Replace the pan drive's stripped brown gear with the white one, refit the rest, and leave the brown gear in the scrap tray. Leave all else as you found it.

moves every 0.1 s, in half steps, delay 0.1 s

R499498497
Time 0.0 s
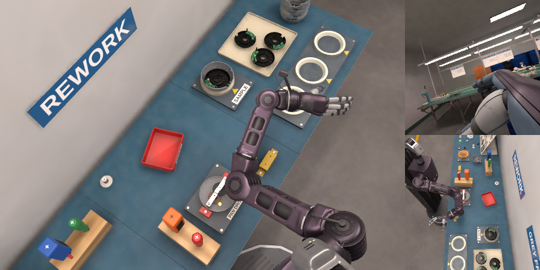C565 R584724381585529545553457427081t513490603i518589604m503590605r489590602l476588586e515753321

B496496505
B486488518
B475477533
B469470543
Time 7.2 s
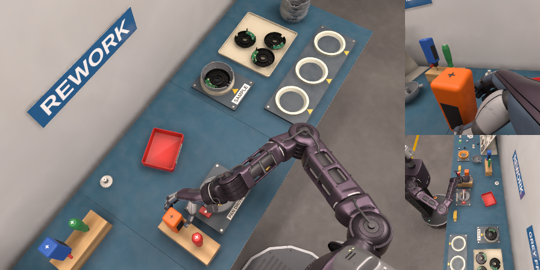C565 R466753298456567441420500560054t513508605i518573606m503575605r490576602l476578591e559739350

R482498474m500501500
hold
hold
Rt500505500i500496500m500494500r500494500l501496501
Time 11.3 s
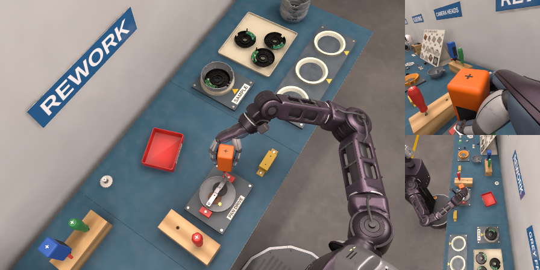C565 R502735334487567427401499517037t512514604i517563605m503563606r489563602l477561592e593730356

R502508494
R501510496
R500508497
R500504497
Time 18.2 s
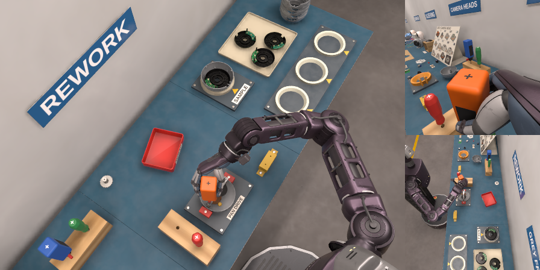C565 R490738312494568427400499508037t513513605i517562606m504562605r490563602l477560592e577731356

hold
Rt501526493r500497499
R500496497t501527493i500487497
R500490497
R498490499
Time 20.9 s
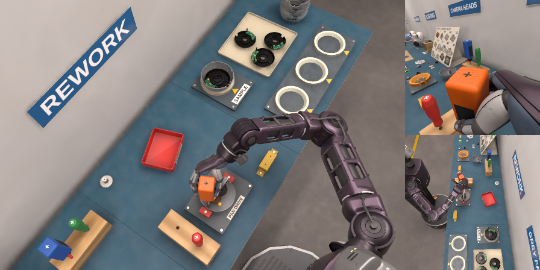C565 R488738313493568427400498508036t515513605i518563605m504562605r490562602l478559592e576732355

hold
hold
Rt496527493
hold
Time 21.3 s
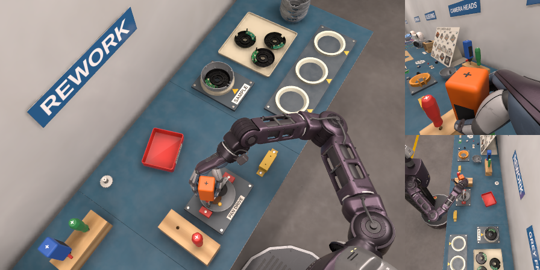C565 R488738313493568427400498508036t515513605i518563605m504562605r490562602l478559592e576732355

R500512497
hold
hold
hold
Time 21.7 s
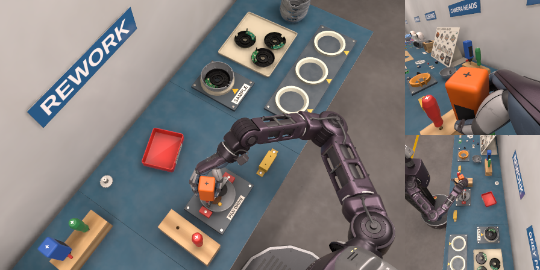C565 R488738313493568427400498508036t515513605i518562605m504562605r490562602l478559592e576732355

Rt495526493l499500500
hold
hold
R498514499
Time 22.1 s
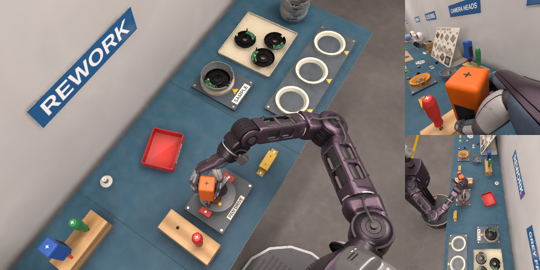C565 R488738313493568427400498508036t515513605i518562605m504562605r490562602l477559592e576732355

Rt495526493l500499500
hold
hold
hold
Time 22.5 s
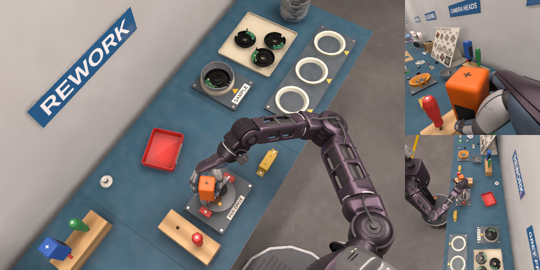C565 R488738313493568427400498508036t514513605i518562605m504562605r490562602l477559592e576732355

hold
R498514499
hold
Rt494526493m500492498l501499500
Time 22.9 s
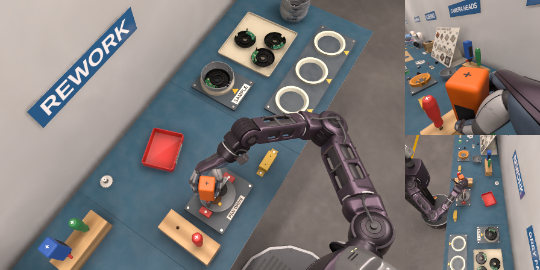C565 R488738313493568427400498508036t514513605i518562605m504562605r490562602l477559592e576732355

hold
hold
R497510498
R497504498
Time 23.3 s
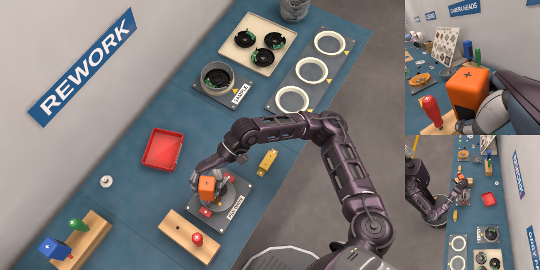C565 R488738313493568427400498508036t514513605i518562605m504562605r490562602l478559592e576732356

R498500499
R500496497
R500492497
R500486497
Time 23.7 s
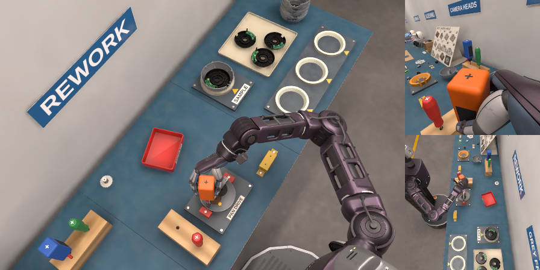C565 R488737313494568427400499508037t512513604i518562605m504562605r490563602l477560592e576731356

R498478496
R498474493502504501500t500526493i500489498r501496499l501499499
R491480488502514501500
R486488482500524500500
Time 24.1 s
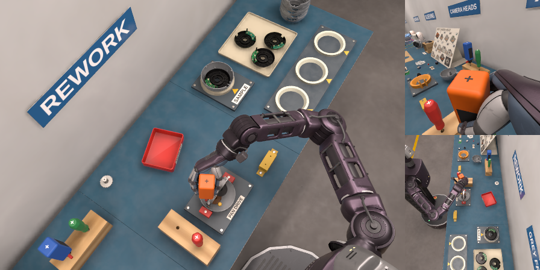C565 R488733312493569428400499509037t509513604i518562605m504563605r490563602l477561592e575729356

R481494475500530500500t502527493i499489498r500497499
R478496473500534500500e496474502
R478498473500534500500
R478496473500534500500
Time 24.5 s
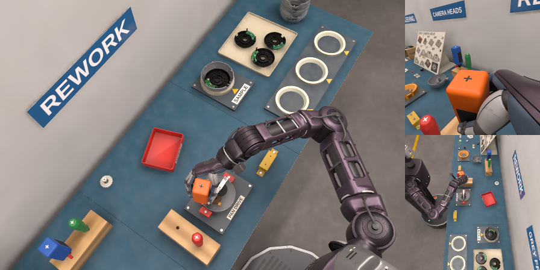C565 R483732308478569431404499529037t510513604i518562605m504563605r490563602l477561591e574725356

R476496472500534500500t503527494l501498500
R475498473502532501500
R472500474500526503500
R471502475499520502500
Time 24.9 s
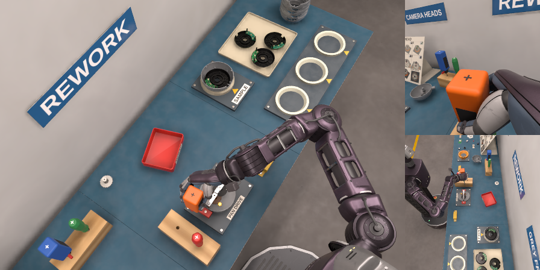C565 R478732303463569438414499551037t511513605i518562606m504563605r490563602l477561591e568723355

R468504476500514500500t502525494
R467506477500510500500
R466508476
R464508478500502500500t502524494i500489498m500492498r500498500l500498500
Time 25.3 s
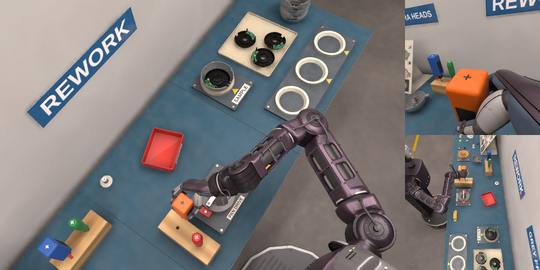C565 R471732299455568442420498560037t512513605i518562606m504563605r490563602l477560591e559723352

R464508478
R467508480
R481506485t502525494i500488498m500491498r500497500
hold
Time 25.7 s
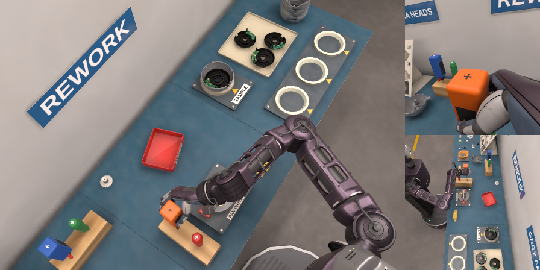C565 R463734295455568443421499561037t512513605i518563606m503563605r490563602l476560591e551725349

R500498497
Rt501524494l501498500
R500500497t500523495i499489498m501492498
R501506498
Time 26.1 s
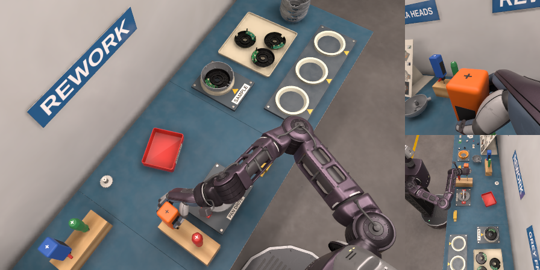C565 R463735294455568443421499561037t513513605i518563606m503562606r490563602l477559591e550725348

R501512498497500500500t500522495
R501512498
R500512497
R500512497t500523495
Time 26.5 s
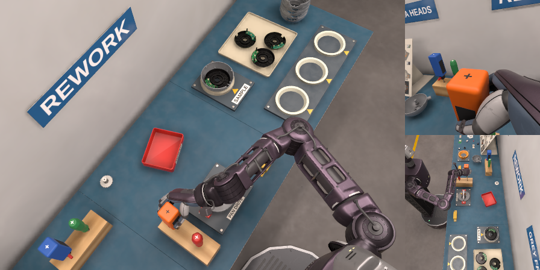C565 R463737295455567442421499561037t513513605i517563606m504563606r490563602l477559591e551727348

R500510497t500524494
R500506497
hold
Ri500488497
